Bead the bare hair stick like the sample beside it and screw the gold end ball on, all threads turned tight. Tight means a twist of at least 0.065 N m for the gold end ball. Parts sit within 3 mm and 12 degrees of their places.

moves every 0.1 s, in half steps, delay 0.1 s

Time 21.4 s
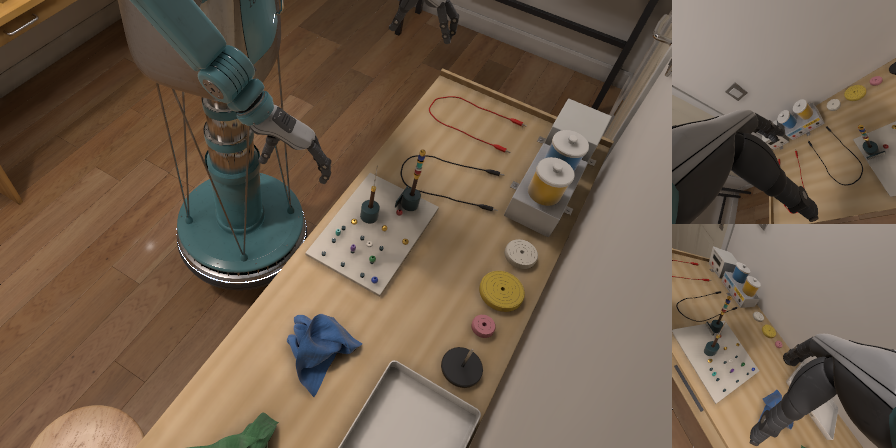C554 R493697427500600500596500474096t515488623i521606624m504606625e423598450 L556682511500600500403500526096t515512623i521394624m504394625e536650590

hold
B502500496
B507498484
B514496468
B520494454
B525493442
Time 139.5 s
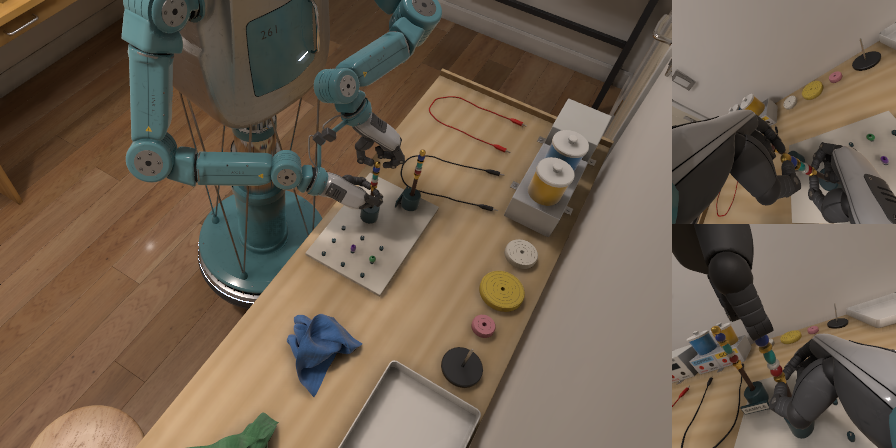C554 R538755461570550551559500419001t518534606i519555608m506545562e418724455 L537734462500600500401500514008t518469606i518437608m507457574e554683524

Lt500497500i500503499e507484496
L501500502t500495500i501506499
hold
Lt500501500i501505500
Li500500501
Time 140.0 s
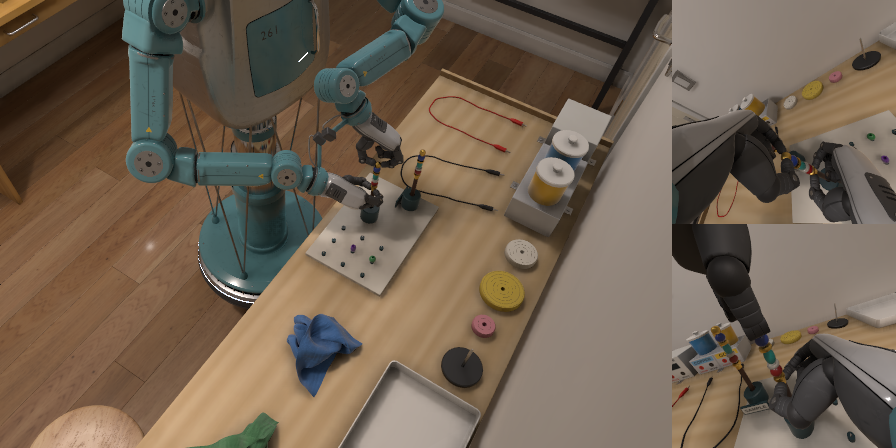C554 R538755461570550551559500419001t518534606i519555608m506545562e418724455 L537733462500600500401500514002t518466606i518441608m507457574e555681524

Lt500500499i500502499
Lt501495497i501503497m500500497
Lt501493497i501506496
L500500500500506500500m500500497
L502500499500542500500t500494498i501507497m500500497
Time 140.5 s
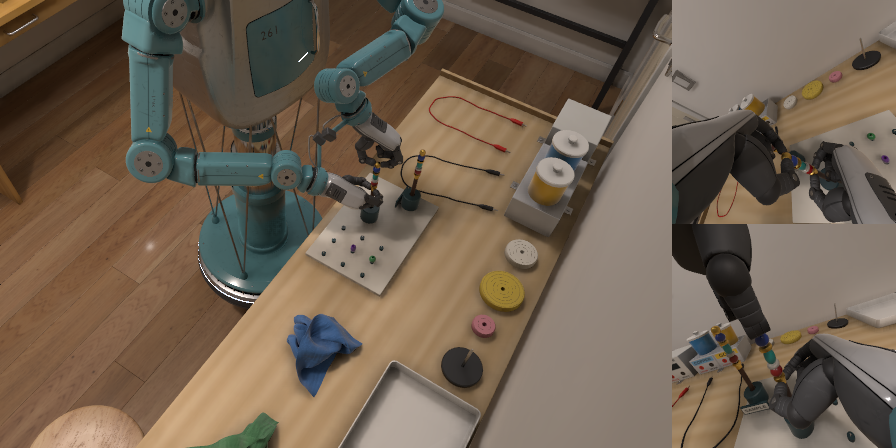C554 R538755461570550551559500419001t518534606i519555608m506545562e418724455 L537734462500600500401500515002t518466606i518442607m507457571e556681524

L504500498500578500500m500500497e554474544
L504500498500596500500m500500497
L501502497501602502500m500500497
L499502498501602502500e556468563
L499502498500602500500m500500497
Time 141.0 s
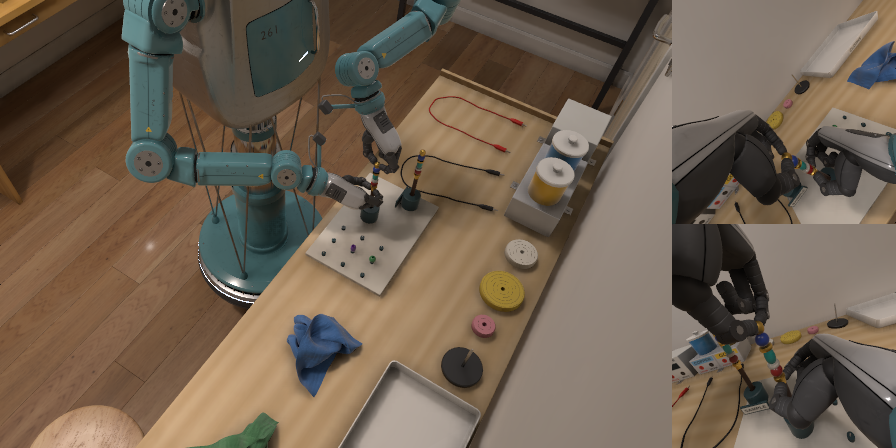C554 R538755461570550551559500419001t518534606i519555608m506545562e418724455 L538734461500600501436500577001t518466606i519443608m507457567e567676535

L499502498500602500500
L499502498501600502500e526460536
L499502498501588502500m500499498
L499502498499576503500e506452499
L499502498499568503500
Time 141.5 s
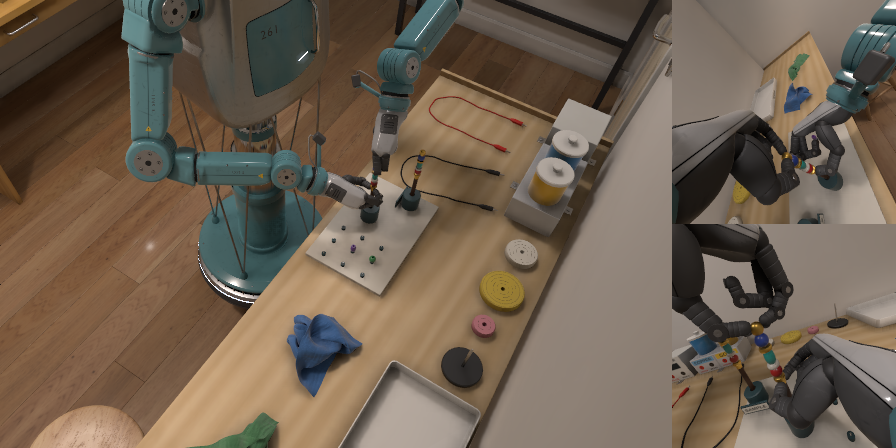C554 R538755461570550551559500419001t518534606i519555608m506545562e418724455 L537734461500600501523499597002t518466606i519443607m507456563e576663545

L501502497500566500500
L501502497500566500500e492532493
L497502499500568500500e486564491
L496502502500578500500
L498502501500588500500
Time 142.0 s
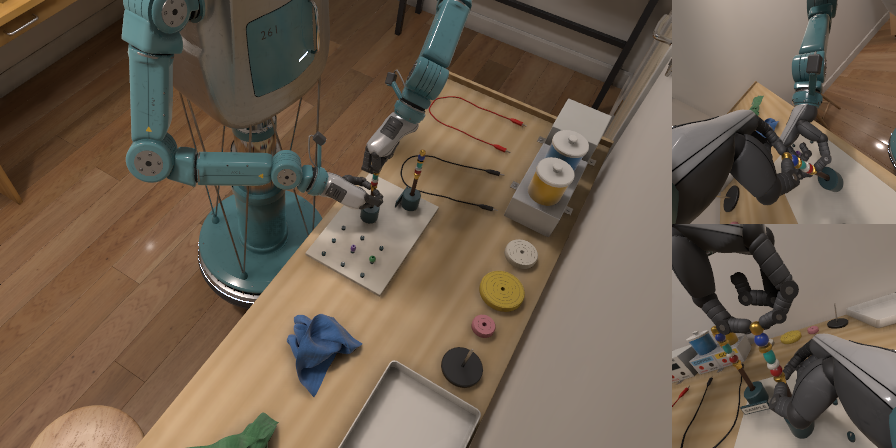C554 R538755461570550551559500419001t518534606i519555608m506545562e418724455 L537734460501600500576500565002t518466606i519443607m507456563e573671542

L497502499500598500500
L496502500500602500500
L496502502502602499500
L496502502501598497500i501506497m500499500
L498500501499568498500t500498499i501502499
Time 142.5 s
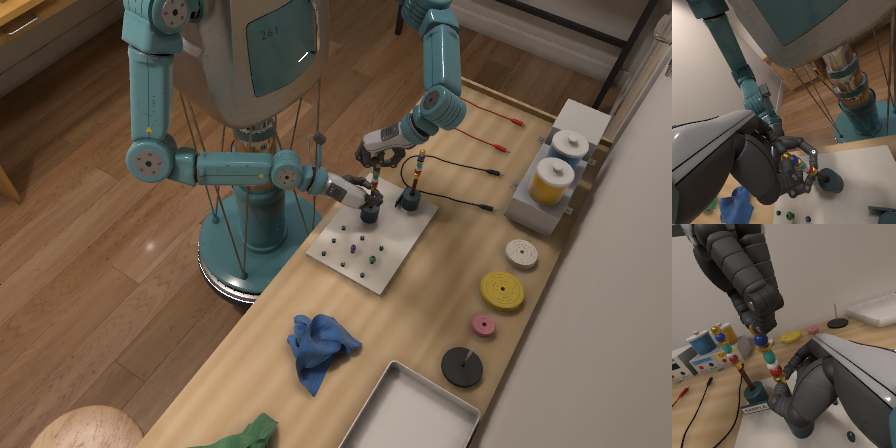C554 R538755461570550551559500419001t518534606i519555608m506545562e418724455 L536734460499600500598500482002t518466606i518443608m507455563e555674521

L498500501502530499500t500501500i500499500m500501500
L503500501501508497500m500501500
L503500501t500503501i499498500
Lt500503501i500498500
Lt500504500i500497500
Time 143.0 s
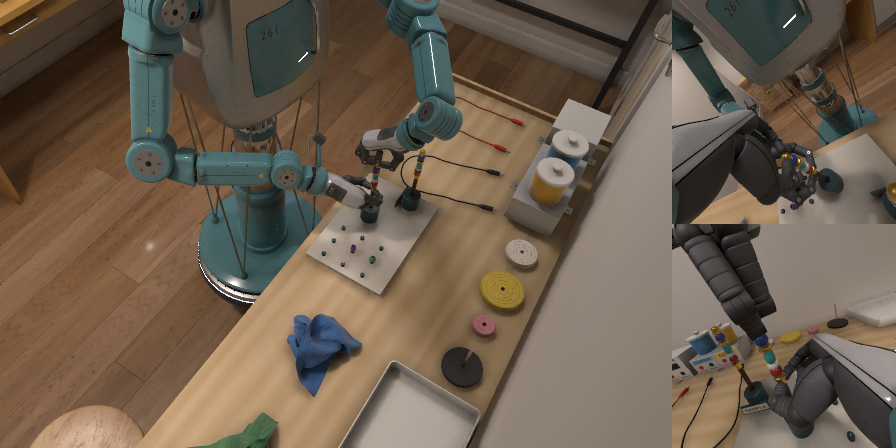C554 R538755461570550551559500419001t518534606i519555608m506545562e418724455 L536734461500600500595500469005t518469607i518441608m507456563e551673517

Lt500501500i500496500m500500503
Lm500500506
Lt499499500m500502507
L500500500500496500500m499501507
L502502499500466500500m499500505e537500528
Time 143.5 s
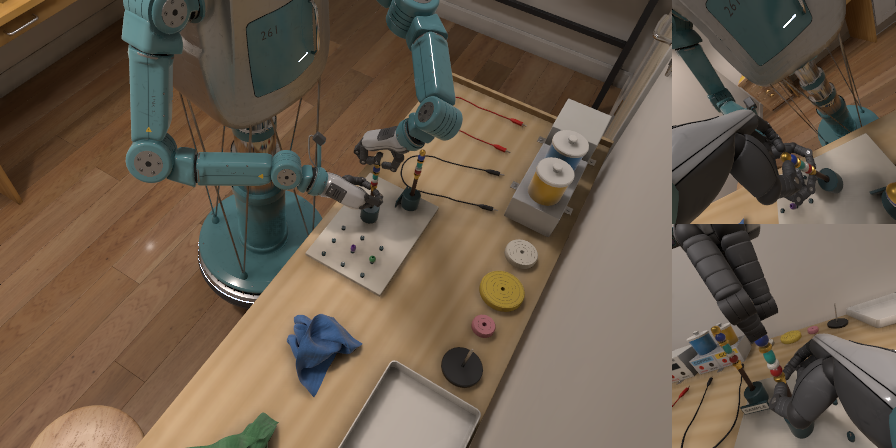C554 R538755461570550551559500419001t518534606i519555608m506545562e418724455 L536734461500600500595500470007t518470607i518437608m507458570e551673518

L502502499500426500500m500499504
L504500500500402500500m500499502
L503500501498396501500e580500589
L502498499499398503500m500500501
L500498500499402503500
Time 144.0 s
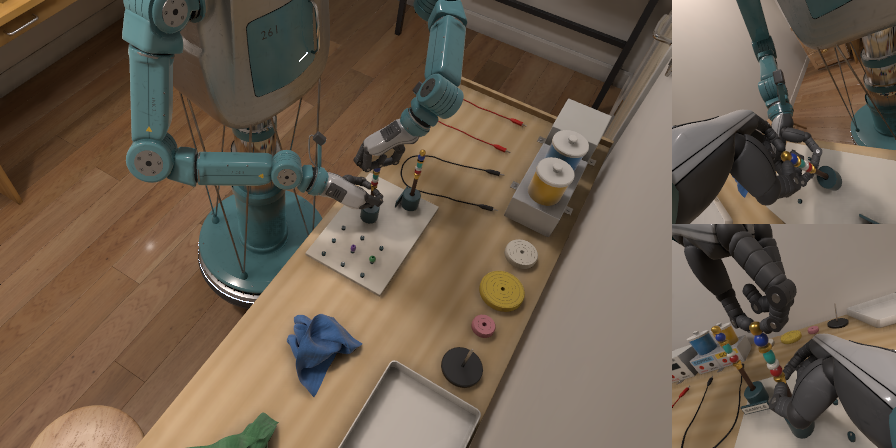C554 R538755461570550551559500419001t518534606i519555608m506545562e418724455 L537734460501600501588499548008t517470606i518437608m506457574e570673537

L503500501498410501500
L501500502498422501500
L499500503499428503500e516476521
L499500503501426502500e507506519
L501500502501422502500
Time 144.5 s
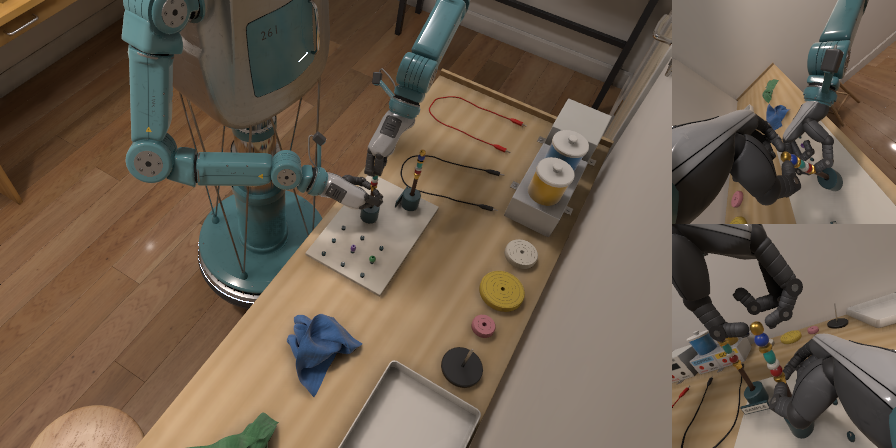C554 R538755461570550551559500419001t518534606i519555608m506545562e418724455 L537734461501600501541499591008t517470606i518437608m506457574e575667545

L502498499500418500500
L502500499497408499500
L502500499497400499500
L503498501499396498500
L501498502500396500500e452532439
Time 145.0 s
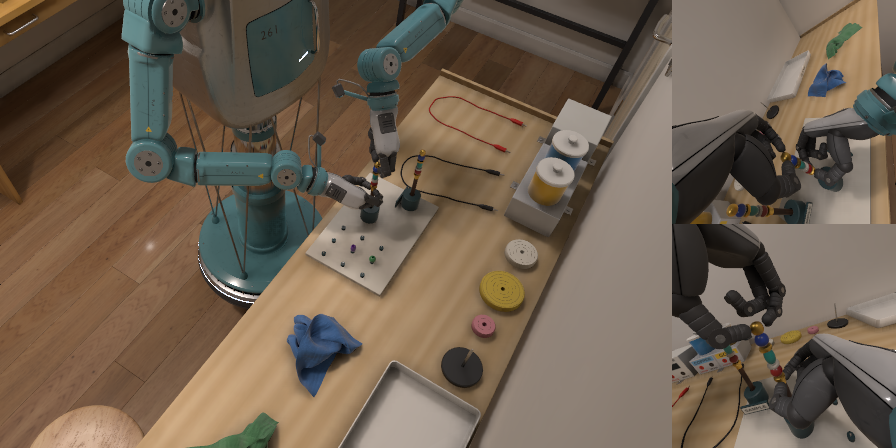C554 R538755461570550551559500419001t518534606i519555608m506545562e418724455 L538734461500600500453499588008t517470606i518437608m506457574e571678541

L499500503500396500500
L499502503502396499500
L499502503502396499500e431520432
L497502504502404499500e439492435
L496500502501442497500
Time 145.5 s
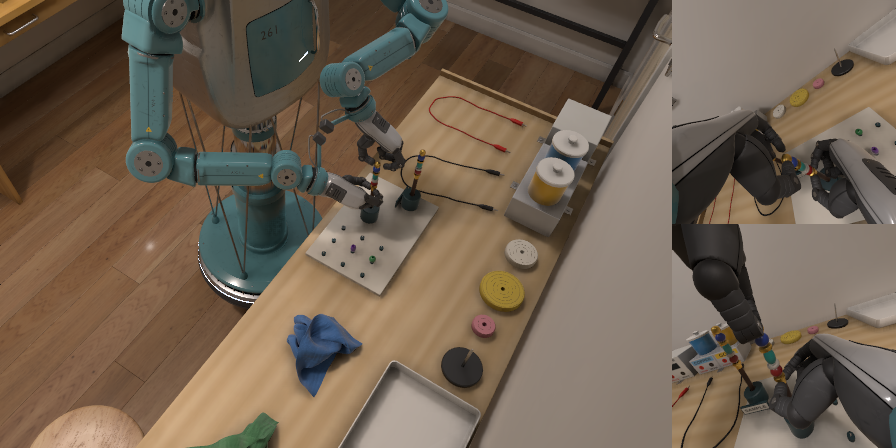C554 R538755461570550551559500419001t518534606i519555608m506545562e418724455 L538734462499600500401499516008t517470606i518437608m506457574e556683525

L498500501501480497500
L501500502
hold
Lt500497500i500503500
Lt500495500i500505500
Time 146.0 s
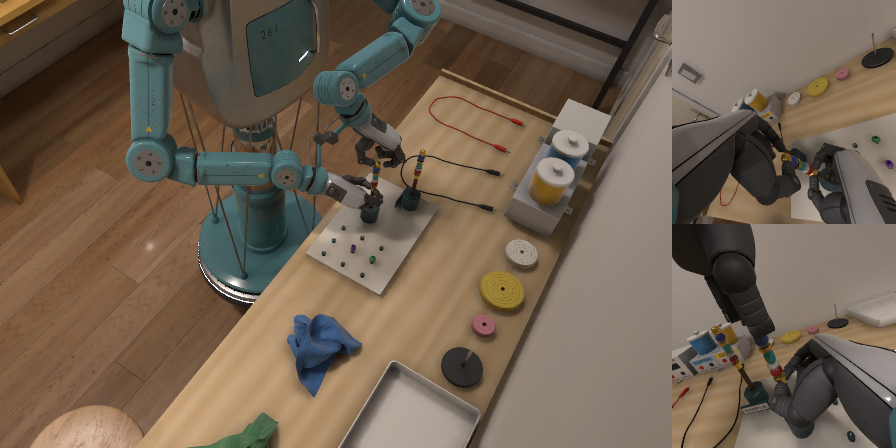C554 R538755461570550551559500419001t518534606i519555608m506545562e418724455 L537734462500600500400500507007t517469606i518437608m506457574e554682523

Li500505500
Lt500501500i500505500
Li500505500
Lt500500499i500502499
Lt501494497i501504497m500500497
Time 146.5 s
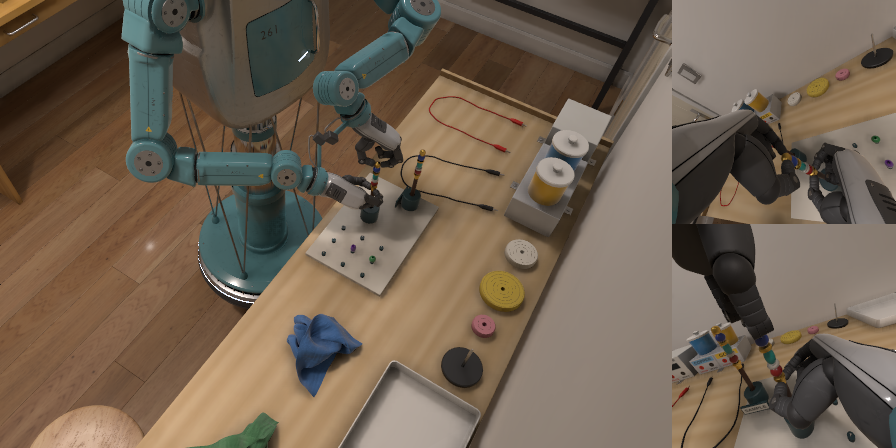C554 R538755461570550551559500419001t518534606i519555608m506545562e418724455 L537734462500600500400500507003t517468607i518443608m506457574e554682523

Lt501490495i501506495
L499500498500508500500t501490495i501507495m500500497e509484500
L501500497500546500500t501490495i502509495m500500497e538460516
L504500498500584500500m500500497
L504500500501602502500m500500497
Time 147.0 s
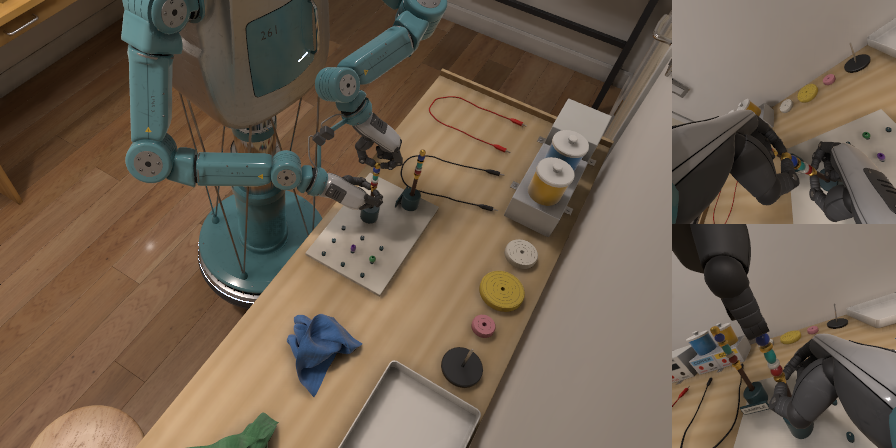C554 R538755461570550551559500419001t518534606i519555608m506545562e418724455 L538734461500600500404500528002t518466606i519442608m506457570e557678524

L502500499501608502500m500500497
L499500498500608500500
L498500496500608500500m500500497
L499502498501608502500e538464552
L499502498501604502500m500500497
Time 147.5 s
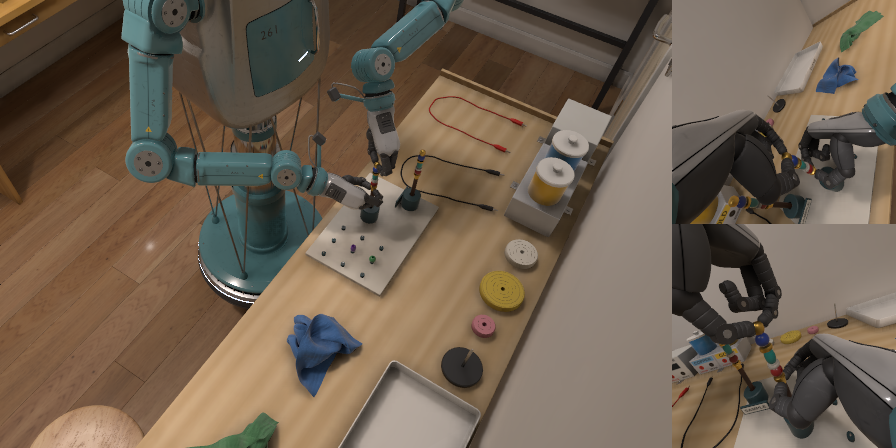C554 R538755461570550551559500419001t518534606i519555608m506545562e418724455 L538734461501600501469499595002t518466606i519442608m507456566e572671540

L499502498499590503500
L499502498499574503500
L501500497500566500500m500499499
L501500497500566500500
L501500497500566500500
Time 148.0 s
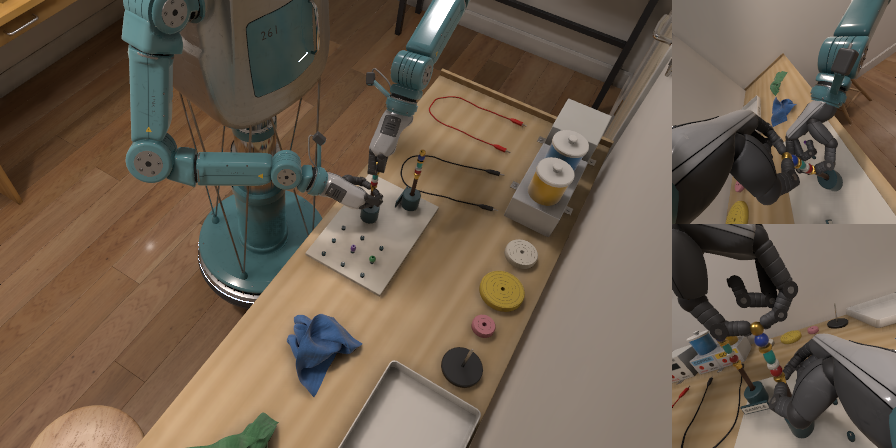C554 R538755461570550551559500419001t518534606i519555608m506545562e418724455 L538734460501600501546499589002t518466606i519443608m507456563e575662544

L497500499500566500500e486554491
L496500500500576500500e475568477
L496502500500592500500
L497502499500604500500
L497500499500608500500
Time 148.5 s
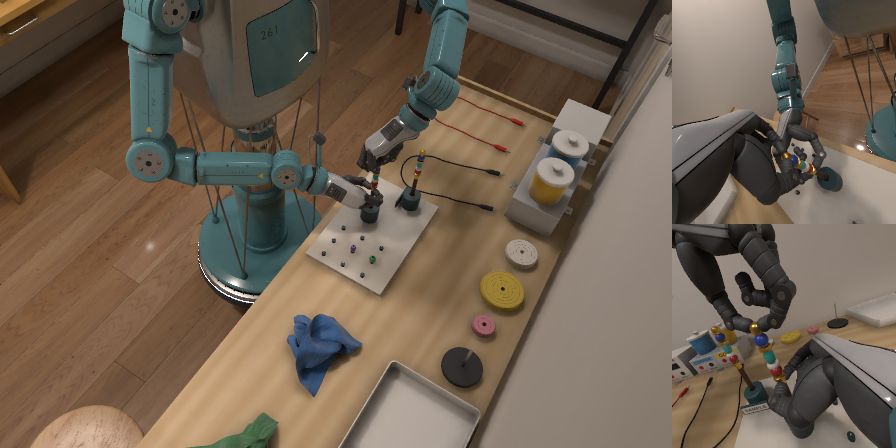C554 R538755461570550551559500419001t518534606i519555608m506545562e418724455 L537734460500600500591499542002t519466606i519442608m507456563e570674538

L496500502500606500500
L496502502499602498500
L498500501499580498500t500495497i501506497
L500500500501542497500t500499500i500501500
L503500501t500501500i500499500
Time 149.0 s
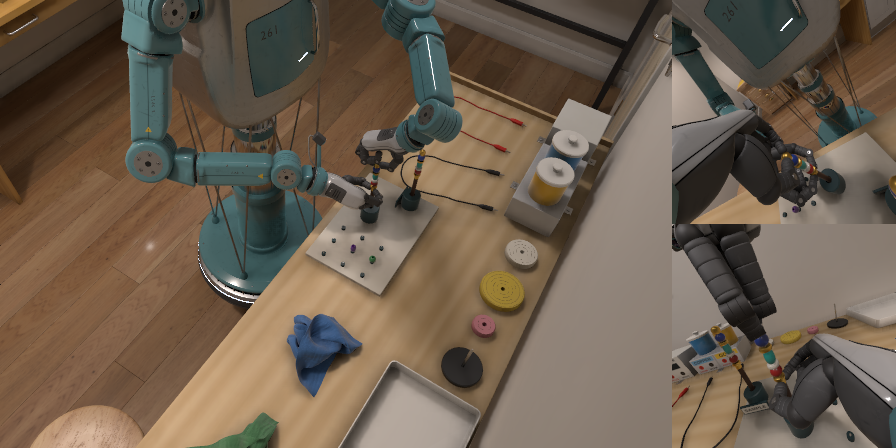C554 R538755461570550551559500419001t518534606i519555608m506545562e418724455 L536734460499600500592501461002t519466606i519442608m507456563e546673515

Lt500502500i500498500
Lt500503500i500497500
Lt500503500i500497500
Li500497500m500500501
Lt499501500i499497500m500501505
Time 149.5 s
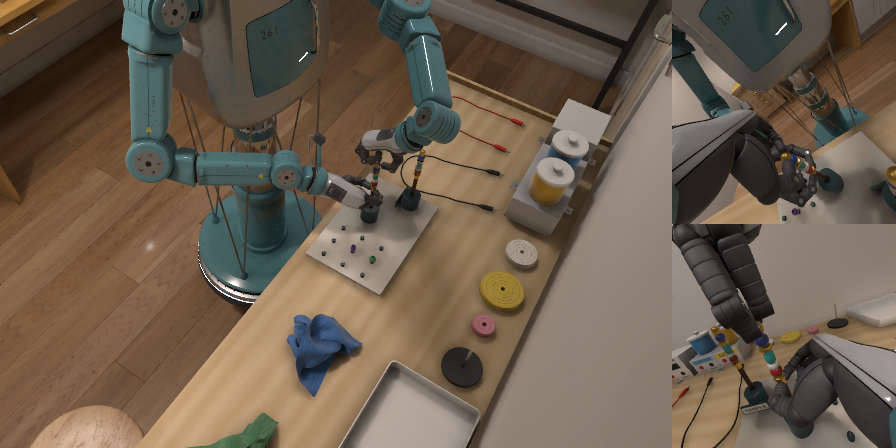C554 R538755461570550551559500419001t518534606i519555608m506545562e418724455 L536734460500600500592500460007t519469606i519439608m507456563e546673514

Lt499500500m500502507
Lm500501507
Lm500500506
Lm500499504
hold
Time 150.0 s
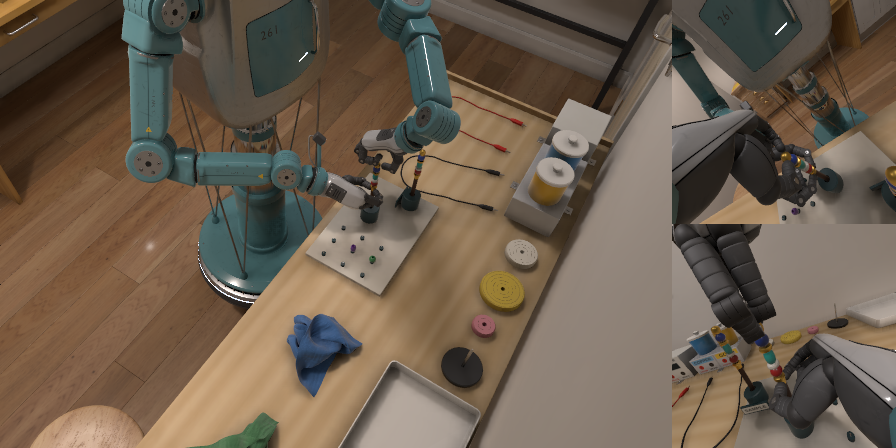C554 R538755461570550551559500419001t518534606i519555608m506545562e418724455 L536734460500600500592500460008t518470606i518436608m507457573e546673514

Rt502511495i502489494m500500501 L502500499500482500500m500500502
Rt502514493i503487492 L502500499500444500500e571506553
Ri502486491 L502500499500412500500
Rt502515493i501486491 L503500501500394500500
L502500499498390501500e585504598
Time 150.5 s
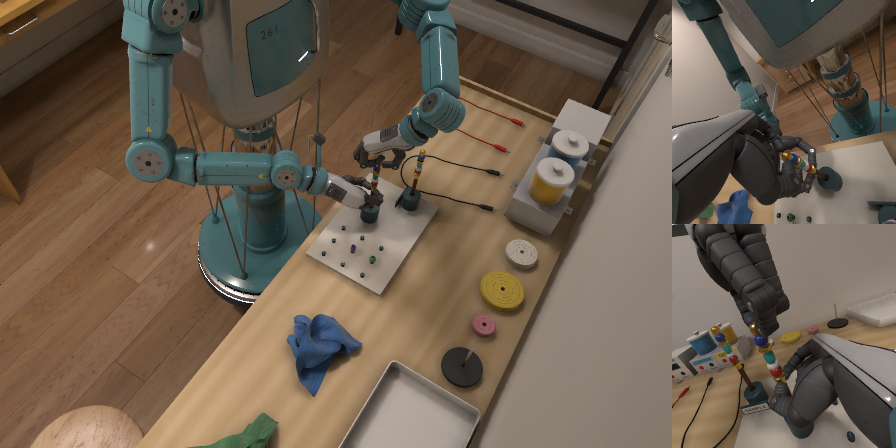C554 R538755461570550551559500419000t518535606i519555608m506545563e418724455 L537734460502600501599498514008t518470606i518436608m507457574e563675529

L502498499498394501500
L503500501498400501500
L501500502498410501500e535468549
L501498502499420503500
L501498502499426503500e514478518
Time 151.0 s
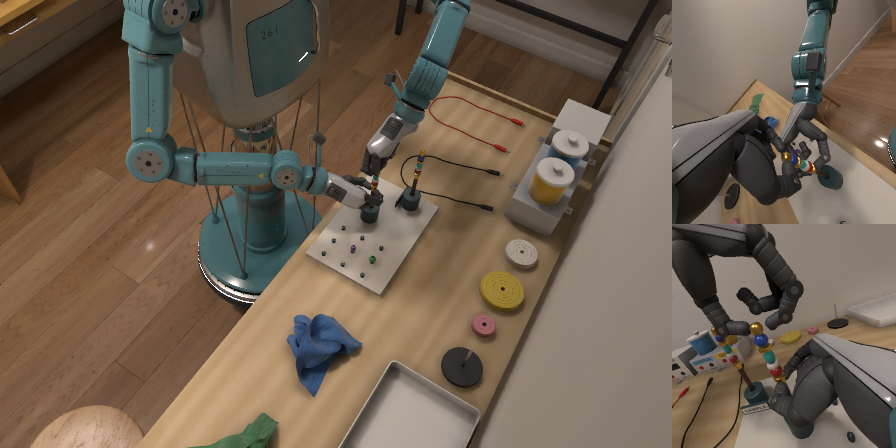C554 R538754461570550551559500419000t518535607i519555608m506545563e418724455 L538734460501600501554499584008t518470606i518436608m507457574e575669545

L499500503499426503500
L501502502498424501500
L500500500500420500500
L502500499500408500500
L502498499500394500500
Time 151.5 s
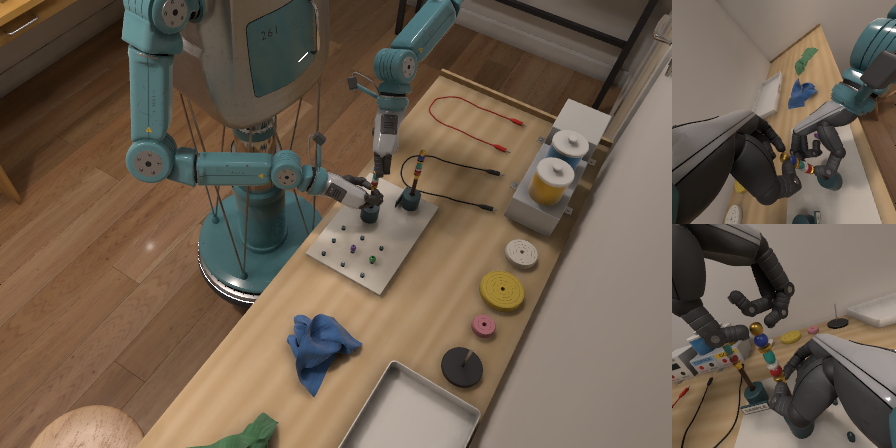C554 R538754461570550551559500419000t518535607i519555608m506545563e418724455 L538734461500600501494499600008t518470606i518436608m507457574e575671546

L502498499497388499500
L501498502499386498500e445532434
L499500503501386497500
L499500503501394497500
L497502504502434499500
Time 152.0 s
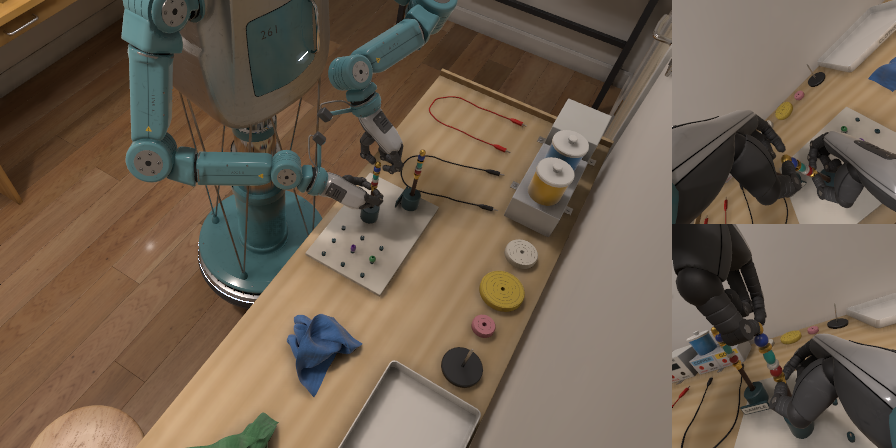C554 R538754461570550551559500419000t518535607i519555608m506545563e418724455 L538733461500600500408500540008t518470606i518436608m507457574e560682529

L499502503502474499500
hold
hold
hold
L501502502t500497500i500503500
Lt500495500i501505500
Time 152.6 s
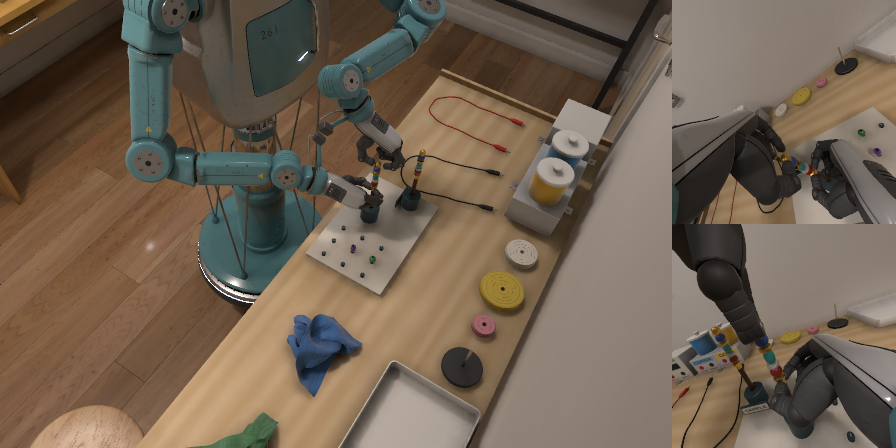C554 R538754461570550551559500419000t518535607i519555608m506545563e418724455 L538734462500600500404500529007t518469606i518437608m507457574e557684528

hold
Lt500502500i501505500
Lt500503500i500505500
L500500500t500499499i500503498m500500499
Lt501492497i501506496m500500497
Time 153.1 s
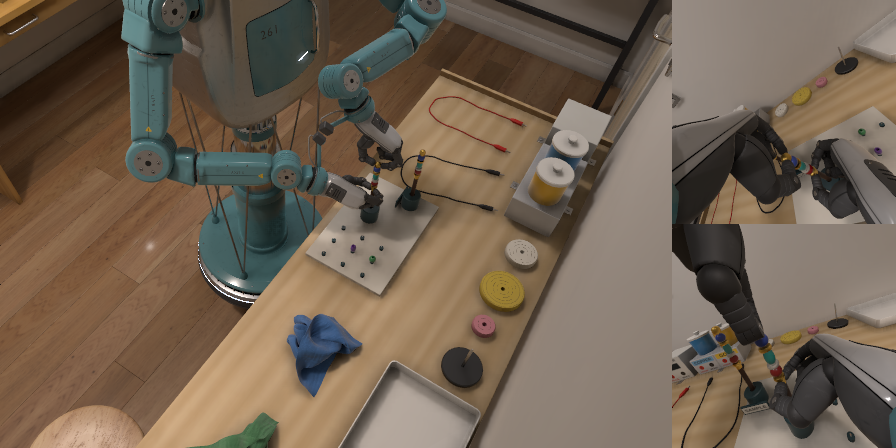C554 R538754461570550551559500419000t518535607i519555609m506545563e418724455 L538734462500600500404500529004t518469606i519443608m507457574e558684528

Lt501486493i502509493
Lt501486493i502511493m500500497
L500502500t501485493i502513493m500500497
L500504500m500500497
L500506500m500500497
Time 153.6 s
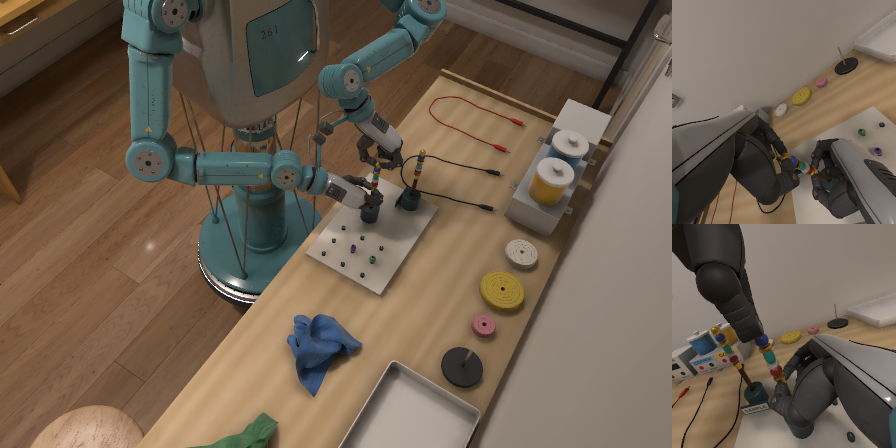C554 R538754461570550551559500419000t518535607i519555609m506545563e418724455 L538734462500600500404500530001t518466606i519443608m507457570e558684528

L500508500m500500497
hold
Li501513492m500500497
hold
hold
L500506500501544502500t502487493m500499498e533482524
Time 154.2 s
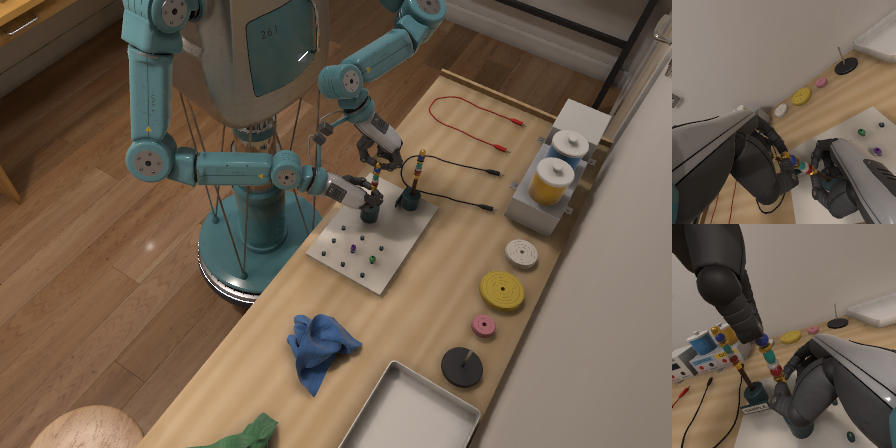C554 R538755461570550551559500419000t518535607i519555609m506545563e418724455 L538734462500600500404500530000t518465606i519443608m507457565e557684528

L501506497501588502500
L502506499500606500500
L502506499500608500500e558468567
L499506498501610502500
L499506498501608502500
